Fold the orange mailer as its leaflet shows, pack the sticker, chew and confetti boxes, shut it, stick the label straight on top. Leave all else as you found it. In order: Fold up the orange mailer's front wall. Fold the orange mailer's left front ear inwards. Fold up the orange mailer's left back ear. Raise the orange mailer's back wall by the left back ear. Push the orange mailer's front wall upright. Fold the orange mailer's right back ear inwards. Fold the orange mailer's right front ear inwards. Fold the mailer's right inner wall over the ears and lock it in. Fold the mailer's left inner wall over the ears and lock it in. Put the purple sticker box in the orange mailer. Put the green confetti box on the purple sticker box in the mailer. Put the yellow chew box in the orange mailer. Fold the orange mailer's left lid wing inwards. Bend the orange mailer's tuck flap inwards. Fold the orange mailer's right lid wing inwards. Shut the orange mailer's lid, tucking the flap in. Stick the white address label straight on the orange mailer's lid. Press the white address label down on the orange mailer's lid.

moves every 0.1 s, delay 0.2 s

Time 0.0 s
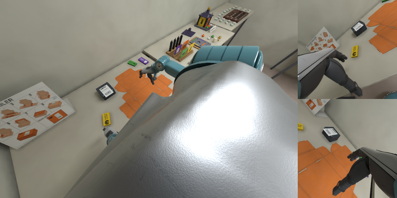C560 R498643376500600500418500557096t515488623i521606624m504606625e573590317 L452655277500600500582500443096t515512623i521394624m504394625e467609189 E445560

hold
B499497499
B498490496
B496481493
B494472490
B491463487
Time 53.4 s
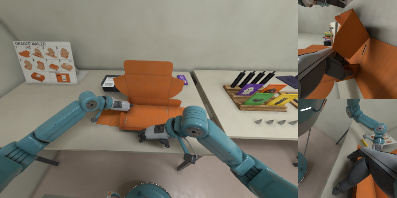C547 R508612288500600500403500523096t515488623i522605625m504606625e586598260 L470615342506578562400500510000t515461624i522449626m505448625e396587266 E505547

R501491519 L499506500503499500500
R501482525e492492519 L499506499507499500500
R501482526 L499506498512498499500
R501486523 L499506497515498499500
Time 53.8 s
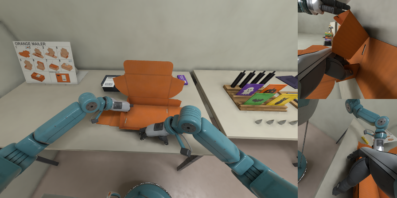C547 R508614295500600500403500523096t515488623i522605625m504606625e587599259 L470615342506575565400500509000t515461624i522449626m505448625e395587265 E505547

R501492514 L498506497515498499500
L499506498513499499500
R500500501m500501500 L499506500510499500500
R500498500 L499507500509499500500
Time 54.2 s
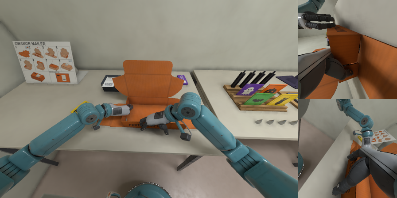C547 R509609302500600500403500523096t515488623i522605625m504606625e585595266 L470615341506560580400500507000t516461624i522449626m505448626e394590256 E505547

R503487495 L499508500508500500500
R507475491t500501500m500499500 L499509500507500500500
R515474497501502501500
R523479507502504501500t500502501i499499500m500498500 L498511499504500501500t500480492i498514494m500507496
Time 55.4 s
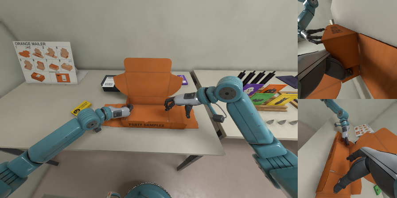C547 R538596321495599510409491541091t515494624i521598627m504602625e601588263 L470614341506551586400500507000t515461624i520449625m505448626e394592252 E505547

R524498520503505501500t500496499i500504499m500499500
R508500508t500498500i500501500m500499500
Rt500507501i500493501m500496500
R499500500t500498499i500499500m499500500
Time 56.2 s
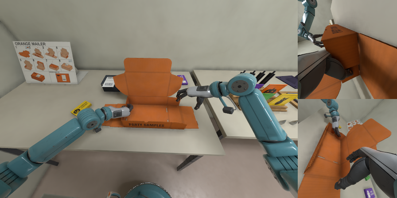C547 R551595332493598516414486548081t515500626i521597626m504597625e606586261 L470614341506551586400500507000t515461624i520449625m505448626e394592252 E505547

hold
R499501500
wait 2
Rt500499500m500499500
Rt500498500i498502500m500486498
Rt500496499i496504499m500459483
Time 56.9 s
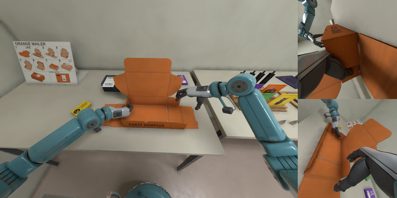C547 R551595332493598516414486548089t515495624i521599625m504599625e605586261 L470614341506551586400500507000t515461624i520449625m505448626e394592252 E505547

Rt500495499i495505498m502449461
Rt500495499i496504499m502464455
Rm502486468
hold
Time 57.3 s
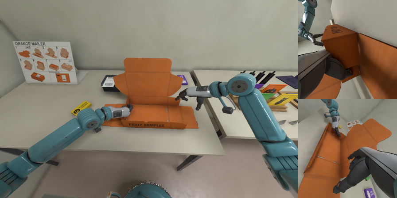C547 R551595332493598516414486548072t515490623i517604624m505550597e605586261 L470614341506551586400500507000t515461624i520449625m505448626e394592252 E505547

Rm500499495
hold
R507508506500501501500t500505502i500489502
R520523515500503503500t501511501i500484500
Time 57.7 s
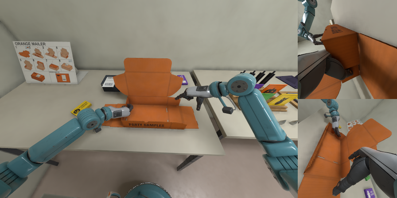C547 R551595332493598516414486548072t515488623i515606624m506544575e605586261 L470614341506551586400500507000t515461624i520449625m505448626e394592252 E505547

R530534522500504504500t500511501i500486498
R533537523500504504500t500511500i500495500
R525532527501504503500t500505499i500499498
R511523532501503502500t500504499
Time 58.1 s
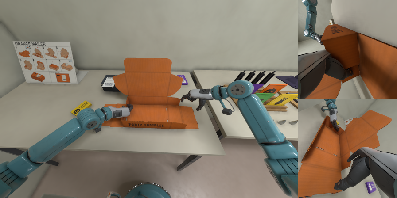C547 R560605339489598516416482552052t515499624i515589624m506543574e606587258 L470614341506551586400500507000t515461624i520449625m505448626e394592252 E505547

R494513532t500503498i500498499
R479505525t500506501i500495500m500500499
R475501511t500500499i499500500m501500500
R482500495t501499499i500501500
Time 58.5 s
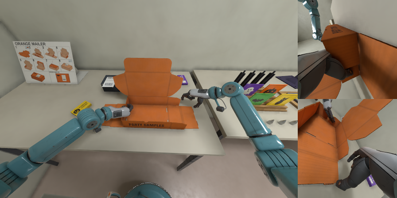C547 R562614351487598517419479554046t515505623i515588623m506543574e601587263 L470614341506551586400500507000t515461624i520449625m505448626e394592252 E505547

R488499478503499498500t501498498m500500501
R488498463506498496500t498500499
R480498458507498496500
R469499463507498496500
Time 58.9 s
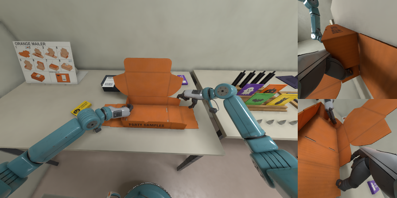C547 R555614347489597520418480553045t516505622i515588623m506543574e599589263 L470614341506551586400501507000t515461624i520449625m505448626e394592252 E505547

R460500477507497496500i500501499e488515488
R454500492507497496500
R454501509507498496500
R459501526508498496500i500502500
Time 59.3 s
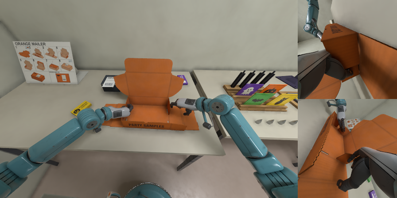C547 R542613334494595530415479548045t514506622i515587622m506543575e600596252 L470614341506551586400500507000t515461624i520449625m505448626e393592252 E505547

R470502532507498496500
R483502529505498497500
R494501520503499498500
Ri500502500
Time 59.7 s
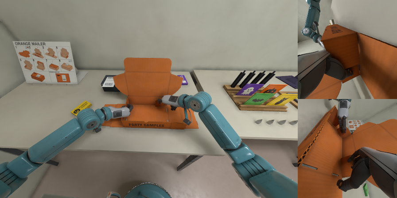C547 R526613344499592540412480544045t514506622i515588622m506544575e588598260 L470614341506551586400500507000t515461624i520449625m505448625e394592252 E505547

R501501503501500500500
R501501500
R502500490498501501500i499502500
R504499474496501502500
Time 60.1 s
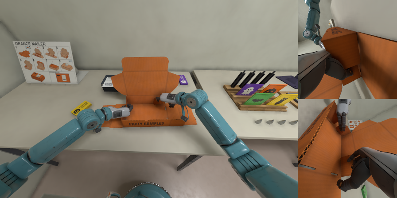C547 R525613348499591542412480542045t514506622i516588622m506544575e585596264 L470614341506550586400500506000t515461624i520449626m505449625e394592252 E505547

R506498465495500502500i499501500
R508497467493497502500
R510495471492493502500i500499500
R513494473491489501500
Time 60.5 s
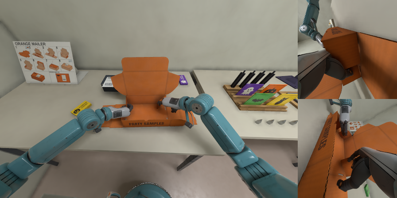C547 R527613337497593537412480543046t514506622i515590622m506544575e589598258 L470614341506550586400500506000t515461624i520449626m505449625e394592252 E505547

R512495479492490501500
R506497491495494500500
R501500498498498500500
hold
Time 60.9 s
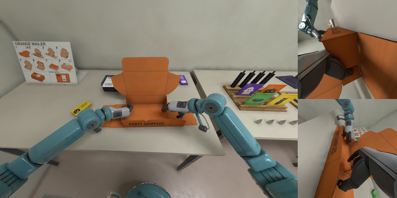C547 R532610326491596526408482534045t514506622i515589622m506544575e597596255 L470614341506550586400500506000t515461624i520449626m505449625e394592252 E505547

hold
hold
hold
R500501502
hold
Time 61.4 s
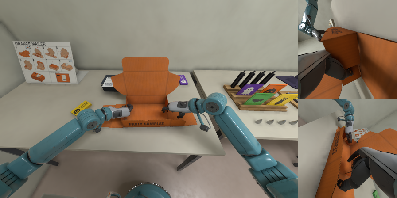C547 R532610326491596525407483533045t514506622i515589622m506544575e598595255 L470614341506550586400500506000t515461624i520449626m505449625e394592252 E505547

hold
hold
R512485491498497500500e508495499
R525469481496493500500
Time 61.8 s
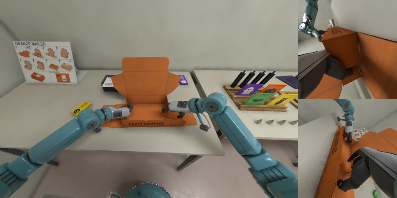C547 R532611326491596525407483533045t514506622i515589622m506544575e598595255 L470614341506550586400500506000t515461624i520449626m505449625e394592252 E505547

R532467476495492500500
R533475476494491500500
R533490475493491500500
R532504476493491500500
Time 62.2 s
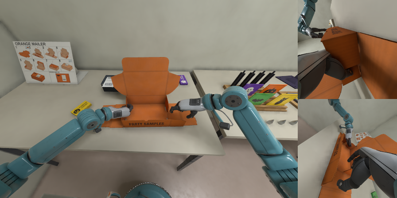C547 R542600318489598519405484526045t514506622i515589622m506544575e605591255 L470614341506550586400500506000t515461624i520449626m505449625e394592252 E505547

R525515483495493499500
R516521492497496499500
R506529503498498500500
R499533514498498500500
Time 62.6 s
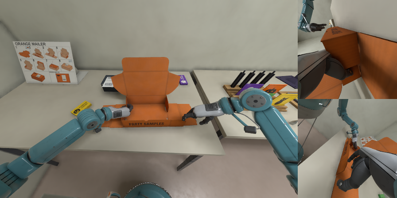C547 R554602309487599510402486516045t514506622i515589622m506544575e614587247 L470614341506550586400500506000t515461624i520449626m505449625e394592252 E505547

R492524531496497500500
R486511543495496500500
R476504543493495500500
R466502534492495499500
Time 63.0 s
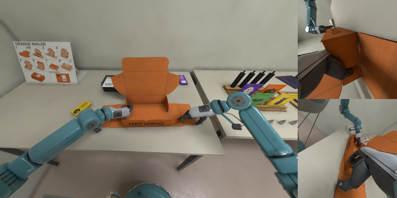C547 R553613318486599505402486512045t514506622i515588622m506544575e610589250 L470614341506550586400500506000t515461624i520449626m505449625e394592252 E505547

R458505519492495496500
R455509504492496494500
R459509489493496495500
R466508479494496497500
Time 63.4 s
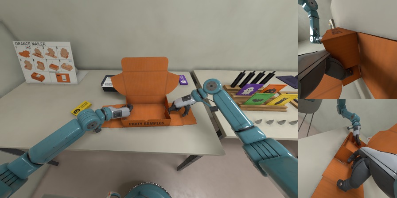C547 R538615328490599492401490506045t514506622i515588622m506544575e595586270 L470614341505550586400500506000t515461624i520448626m505449625e394592252 E505547

R477506477496497498500
R488503480497498499500
R495501488
hold
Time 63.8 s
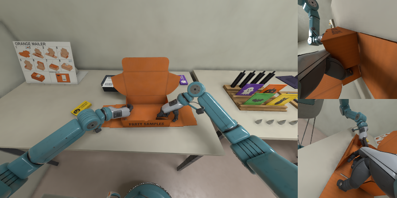C547 R526618320495599484400495501045t514506622i515588622m506544575e587588272 L470614341506550586400500506000t515461624i520449626m505449625e394592252 E505547

hold
R501500504i500501500
R505497520502501500500
R510491536504503500500
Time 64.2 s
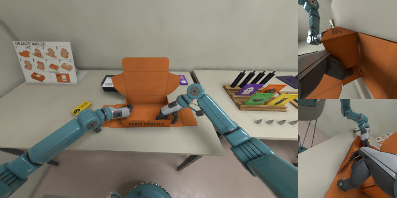C547 R525618318495598483400495501045t514506622i515588622m506544575e587589271 L470614341506550586400500507000t515461624i520449626m505449625e394592252 E505547

R512477537504503500500
R513464529t501501498i500499499
R516466520502500500500t502502501i501496500m500500499
R523478515502500500500t502507501i501491499m500500497
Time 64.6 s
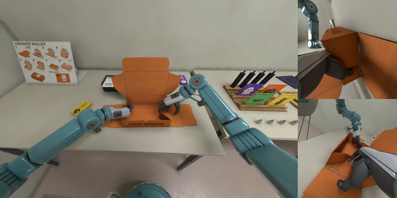C547 R529611331494599487400495504045t514506622i515589622m506544575e586584277 L470614341506550586400500507000t515461624i520449626m505449625e394592252 E505547

R536496511503499500500t501516499i501484498
R547510508505499501500t500501494i500499492m500500501
R551517507506499501500t499496493i499503492
R548520507505499500500t499494492i499505492
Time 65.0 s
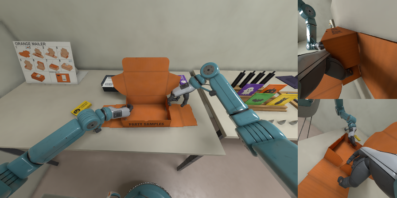C547 R542604337494599491400494503028t516516621i516576620m506544572e589577281 L470614341506550586400500507000t515461624i520449626m505449625e394592252 E505547

R540522506504499500500t500501492i500499493
R530523504503500500500t501504492i501498495
R516527502502500500500t500505498i500496499m500500499
R504531501t500502497i500500499m500500501
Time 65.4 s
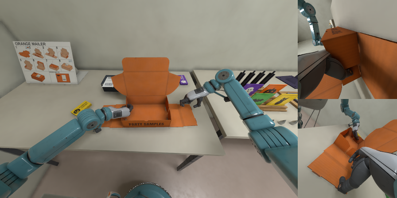C547 R561613340493600498400493501034t515513611i515579609m506544574e597577276 L470614341506550586400500507000t515461624i520449626m505449625e394592252 E505547

R499527500m500500501
R498519501m500500501
R498510501
Rm500500499
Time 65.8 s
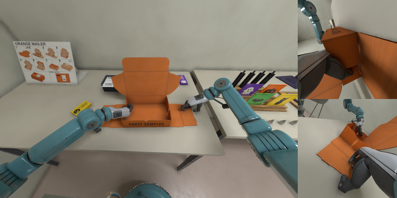C547 R563624340493600499400493501030t516516607i516578608m506544575e597580274 L470614341506550586400500507000t515461624i520449626m505449625e394592252 E505547

R499505500
hold
hold
R495504499
R491504498
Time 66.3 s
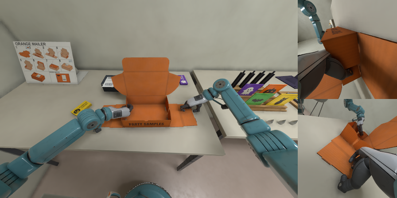C547 R563624340493600500400493501030t516516607i516579608m506544574e597580274 L470614341506550586400500507000t515461624i520449626m505449625e394592252 E505547

R488504497
R488504497
R490504498t501500500
R493503499t501501500
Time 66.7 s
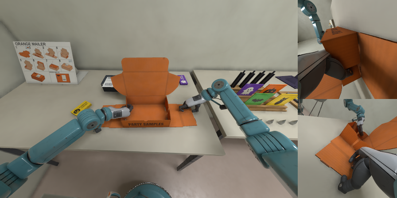C547 R561624340494600500400494501031t515515607i516579608m506544574e596581274 L470614341506550586400500507000t515461624i520448626m505449625e394592252 E505547

R494500499500500503500
R495496499500500506500
R495490500500500508500t501503499
R494484500499500508500
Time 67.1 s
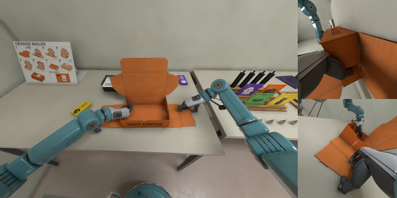C547 R559624339492600500400492501033t516513608i516579608m506544574e596582273 L470614341506549587400500507000t515461624i520448626m505450625e394592251 E505547

R490478500499500507500t500504498
R485474501500500506500t499505498
R478475500500500502500
R473480500500500498500t499505498
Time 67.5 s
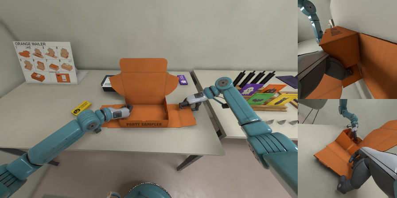C547 R558616339482598500402482502033t517513608i516579608m506544574e597581273 L469614341505549587400500506000t515462624i520448626m505450625e394592251 E505547

R469487500500499497500
R469494500499499497500t498504498
R478502500
R493507501499500499500
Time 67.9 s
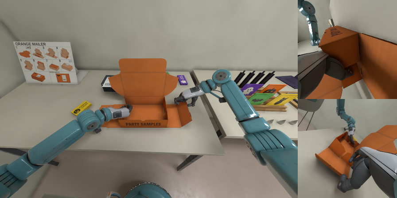C547 R548607339485599501401485502029t517517606i516579608m506544574e595580275 L469614342505549587400500506000t516462624i520449626m505451625e394593251 E505547

R516508502499503499500t498499501
R534508503499507498500t498497501
R536503502499509499500t498497501
R531495501499510500500t500497501
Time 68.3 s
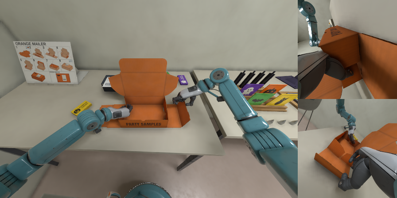C547 R550608339488599500401488505027t516519606i516579608m506544574e595580276 L470614341505549587400500506000t515462624i520449626m505450625e394593251 E505547

R526490501498513501500t501498501
R525487502497516501500
R526485502497517501500
R526485502497517501500
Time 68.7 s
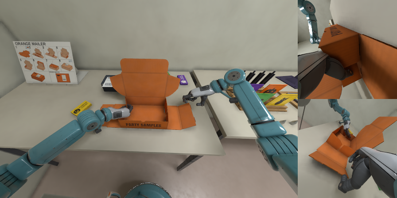C547 R563605340488599500403488523030t515516607i516579608m506544574e602579271 L470614341506549587400500507000t515462624i520449626m505450625e394593251 E505547

R525486501497517501500
R523487501498515501500
R515492501499509501500
hold
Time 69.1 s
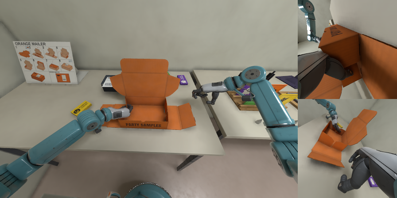C547 R574599340487599499412488547030t516516607i516579608m506544574e608578267 L470614341506549587400500507000t515462624i520449626m505450625e394592251 E505547

R500500501
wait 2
Rt501498503i500503505m500500504
Rt502491512i501511514m499503521
Rt500482516i502521516m498524542
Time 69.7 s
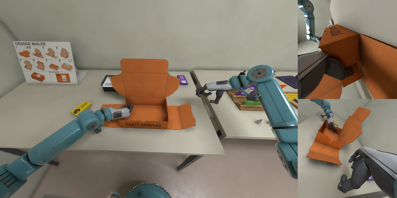C547 R577597340486599500415488551030t516516607i516579608m506544574e610577265 L470614341506549587400500507000t515462624i520449626m505450625e394592251 E505547

Rt497477511i504522509m498555544
Rt499483504i505513502m499552527
Rt500490500m500538508
Rt500496499i502501500m500517500
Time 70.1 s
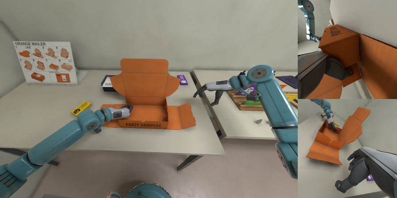C547 R577597340486599500415488551059t517502622i517597624m505555608e610577265 L470614341506549587400500507000t515462624i520449626m505450625e394592251 E505547

hold
hold
hold
hold
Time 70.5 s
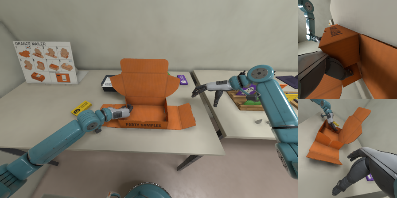C547 R577597340486599500415488551096t515488623i521606624m504605625e610577265 L470614341506549587400500507000t515462624i520449626m505450625e394592251 E505547

hold
R498508499498507504500t500506502i500494501m500497500
R497514497496514508500t500511502i500488501m500492500 Lt503472487i499518491m500507496
R498517495495516509500t500514501i500485501m500488500 Lt503471486i499519490
R498517495495516509500i500487500m500488500
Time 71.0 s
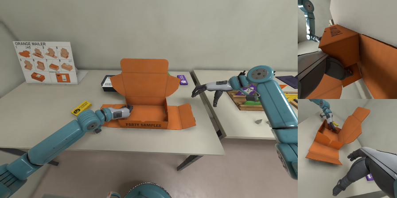C547 R576598340484599499417487554096t515489623i521604625m504605625e610578264 L470614341506549587400500507000t515462624i520449626m505450625e394592251 E505547

R497517495495516509500i500488500m500488500
R497517495495516509500i500488500m500488500
R497517495496516509500t500502498i500488500m500488500
R496517495496516510500t500508500i500488500m500488500
